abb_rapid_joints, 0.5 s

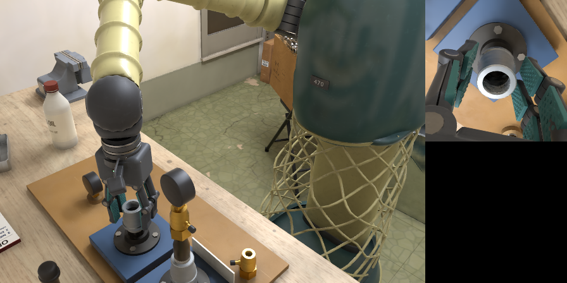R joints 111 15 64 79 -65 -76 -157, 842 39 107, -1 0 -100, 53 -84 0, 51. Torso joints 623. Base. Camera 1080 528 620, -55 -62 -56, -74 67 0
MoveAbsJ [111.3,15.5,64.2,78.9,-65.2,-76.2,-156.7], vmax, fine, tool0;
g_MoveTo 51.0;
Set_torso [622.6];
Set_base [0.0,0.0,0.0];

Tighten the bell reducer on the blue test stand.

MoveAbsJ [111.4,15.5,64.2,79.1,-65.3,-76.1,-157.1], vmax, fine, tool0;
g_MoveTo 11.0;
